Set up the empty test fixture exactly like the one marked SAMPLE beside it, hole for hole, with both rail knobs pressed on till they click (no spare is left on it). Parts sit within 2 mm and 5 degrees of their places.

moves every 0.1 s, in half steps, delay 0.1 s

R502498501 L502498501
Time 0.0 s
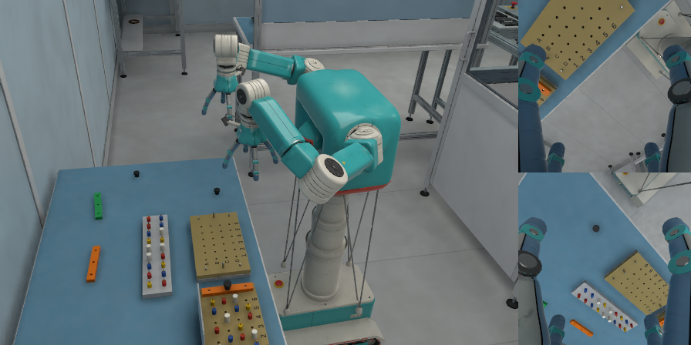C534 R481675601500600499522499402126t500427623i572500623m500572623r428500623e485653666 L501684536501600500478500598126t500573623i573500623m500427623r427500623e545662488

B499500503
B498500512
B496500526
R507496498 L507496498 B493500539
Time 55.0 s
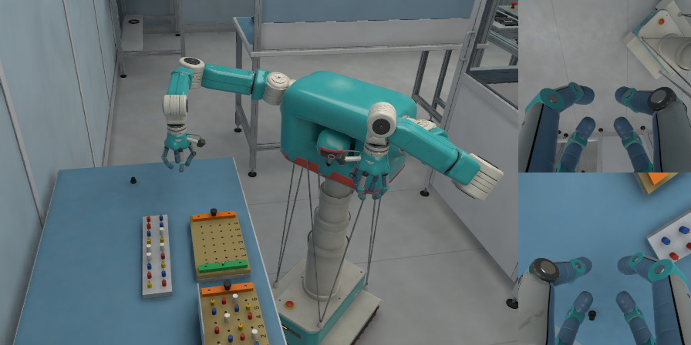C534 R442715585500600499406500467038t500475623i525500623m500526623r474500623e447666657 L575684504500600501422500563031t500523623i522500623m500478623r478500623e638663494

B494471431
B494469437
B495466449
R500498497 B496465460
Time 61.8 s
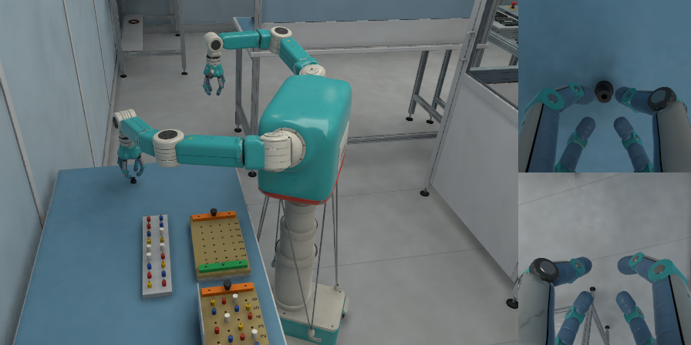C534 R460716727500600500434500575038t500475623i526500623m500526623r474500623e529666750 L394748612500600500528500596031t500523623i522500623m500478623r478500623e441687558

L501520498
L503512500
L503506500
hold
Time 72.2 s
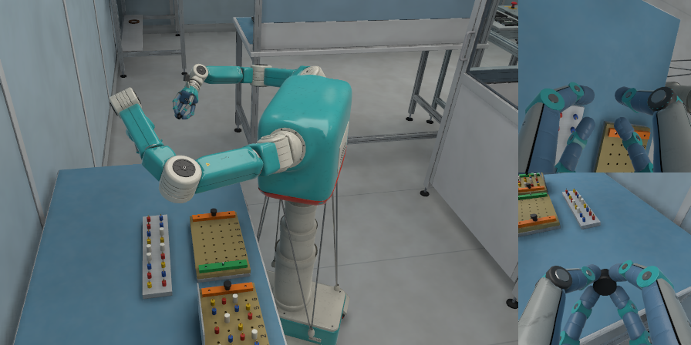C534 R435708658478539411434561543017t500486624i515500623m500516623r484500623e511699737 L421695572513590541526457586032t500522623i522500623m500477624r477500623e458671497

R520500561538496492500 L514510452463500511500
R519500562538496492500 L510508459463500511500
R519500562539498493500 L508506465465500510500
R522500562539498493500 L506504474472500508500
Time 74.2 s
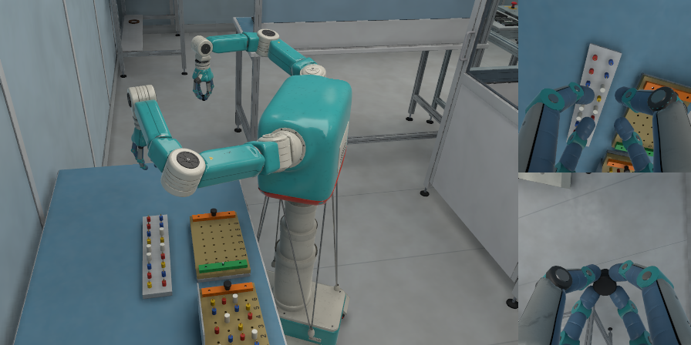C534 R450714710500600500437500578017t500486624i515500623m500516623r484500623e515667742 L424699556500600501529499596032t500522623i522500623m500477624r477500623e460666496

hold
hold
R503498500
hold
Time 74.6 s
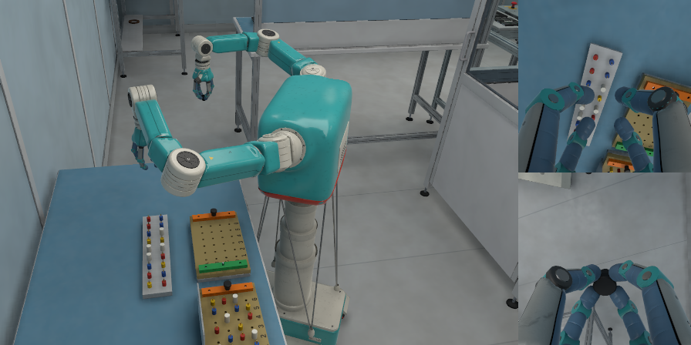C534 R451714710500600500437500578017t500486624i515500623m500516623r484500623e515667742 L424699556500600500529500596032t500522623i522500623m500477624r477500623e460666496

hold
hold
B499500502
B494500511
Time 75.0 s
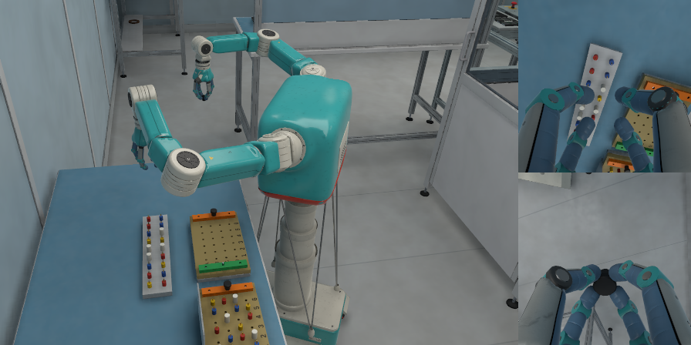C534 R451714710500600500437500578017t500486624i515500623m500516623r484500623e515667742 L424699556500600500529500596032t500522623i522500623m500477624r477500623e460666496

B488500524
R505494497t500509495m501489495 L507494495 B483500539
R504496495i490500495m501489495 B477501552
R500498497m501489495 L503498497 B472501565
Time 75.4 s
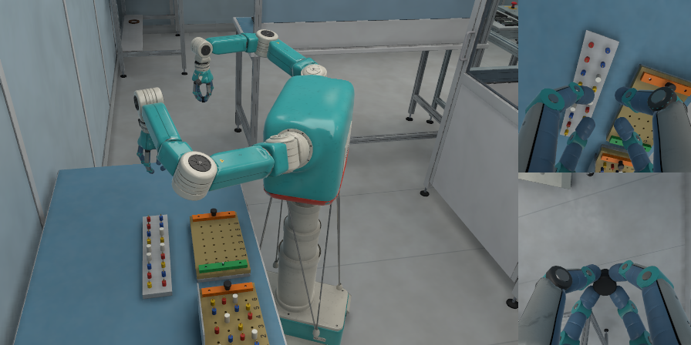C534 R450714704500600500433500575017t500486624i515500623m500516623r484500623e514667740 L432699549500600500524500597032t500522623i522500623m500477624r477500623e470665491

B468502578
R500496497500498500500 B464502589
L504496498 B463504597
Rt500508496m501489495 B462505603
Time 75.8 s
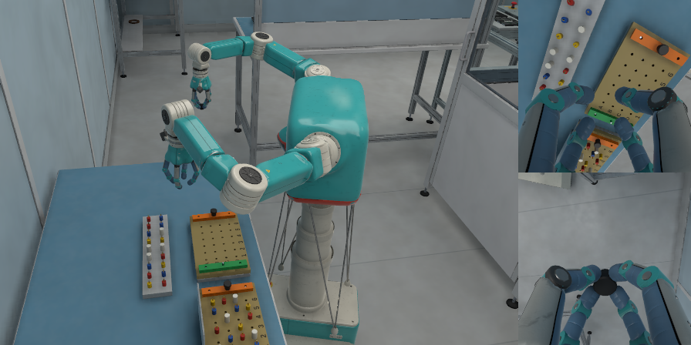C534 R450714686500600500423500563017t500486623i515500623m500516623r484500623e507667731 L456699530500600500509500600032t500522623i522500623m500477624r477500623e502666479

R500498497 B462506604
Rm501489495r510500495 B463508601
Rm501489495 B465510595
Rm501489495 B468512589
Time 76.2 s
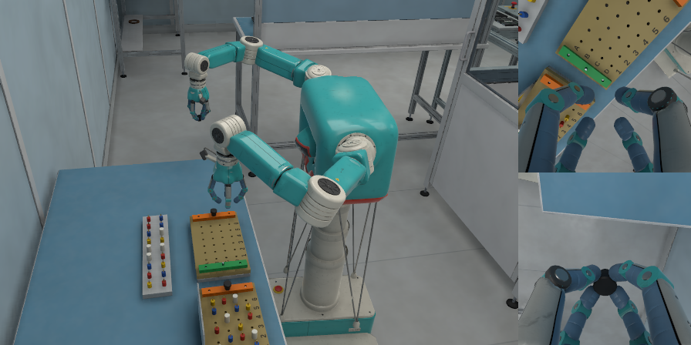C534 R451714664500600500412500547017t500486623i515500623m500516623r484500623e497667717 L486699512500600500490500600032t500522623i522500623m500477624r477500623e546665470

Rm501489495 B473515579
R499498502m501489495 L497498500 B478516569
Rm501489495 B483518559
R500498503m501489495 B490519546
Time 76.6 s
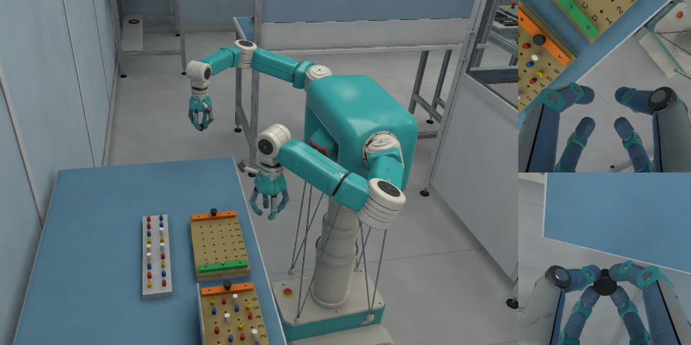C534 R455714644500600500405500531017t500486623i515500623m500516623r484500623e491667706 L516699501500600500473500596032t500522623i522500623m500477624r477500623e578665470

Rm501489495 L497498500 B497520536
R500498500m501489495 B503521528
Rm501489495 L497498500 B508522525
Rm501489495 B513523526
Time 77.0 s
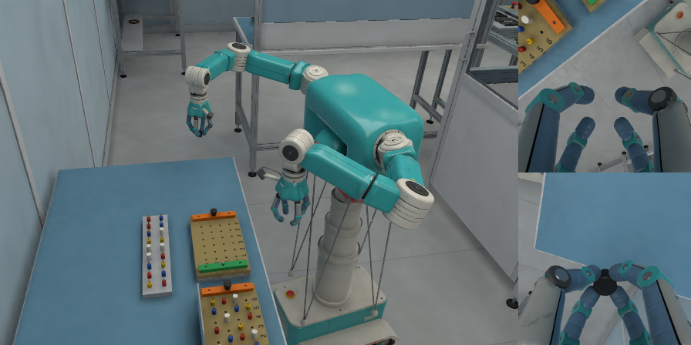C534 R454714631500600500402500521017t500486623i515500623m500516623r484500623e484667697 L529699495500600500463500593032t500522623i522500623m500477624r477500623e594666470

Rm501489495 B517525525
Rm501489495 B520526531
Rm501489495 B523527540
R501496498m501489495 B527529546
